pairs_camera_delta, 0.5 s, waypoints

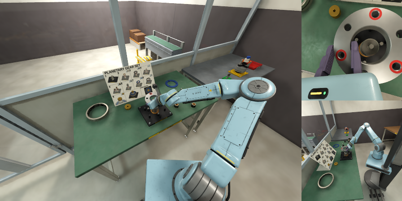R 7 3 704, -57 8 82, 67 -54 51, 36. Base. Head 2 46. Camera 672, 0 -70 -72

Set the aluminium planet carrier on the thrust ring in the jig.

position x=+2 y=+51 z=+53 rotation rx=+0.2 ry=+0.1 rz=+0.0 grip=-36 | base forward=+0 left=+0 turn_left=+0.0
